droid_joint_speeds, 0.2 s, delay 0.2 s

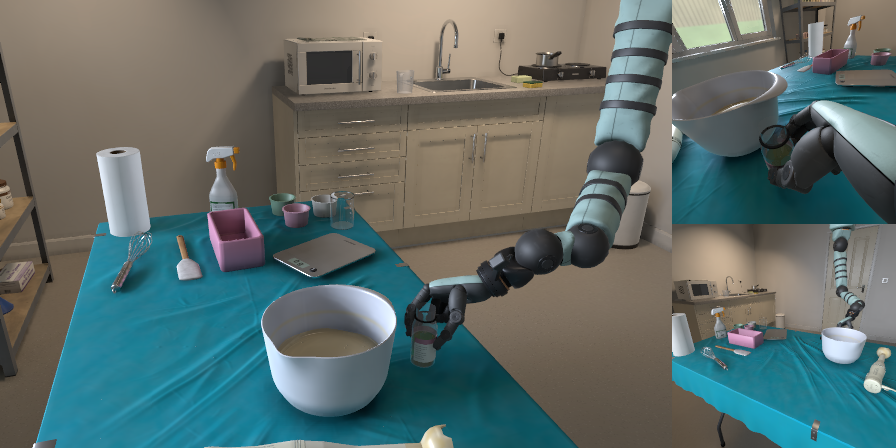R joints -41 11 69 53 -30 67, 525 183 77, 59 34 -73, 50 -87 0, 36, tips 15 20 124, 23 71 125, 5 71 125, -12 41 57, -27 39 53. Torso joints 464. Base. Camera 894 903 606, -26 -89 -38, -96 29 -1

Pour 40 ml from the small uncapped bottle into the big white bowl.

[-0.01, 0.05, 0.72, 0.46, -0.30, -1.04, 0.78, 0.000, 0.000, 0.000, 0.000, 0.000, 0.000, 0.000, 0.000, 0.000, 0.000, 0.000, 0.000, 0.000, 0.000, 0.000, 0.000, 0.000, 0.000, 0.00]
